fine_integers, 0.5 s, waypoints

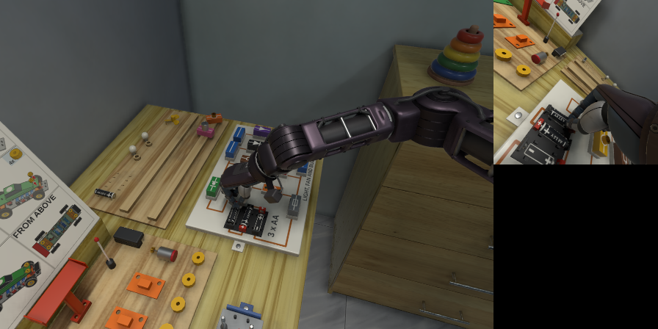R 600 -198 49, 0 0 -100, 99 13 0, 0, tips 12 33 105, 14 43 105, 5 36 63, -8 34 55, -18 33 50. Base. Camera 409 167 568, 30 -65 -70, -90 -43 2
60037,-19780,4940,-20667,-23638,14,0,1249,3260,10493,1419,4266,10539,478,3625,6252,-806,3403,5513,-1759,3307,5020,0,0,0

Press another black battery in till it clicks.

59929,-19778,2789,-20657,-23630,18,0,1330,4130,10123,1624,3253,10134,578,3626,5943,-805,3402,5180,-1759,3307,4820,4,-5,1
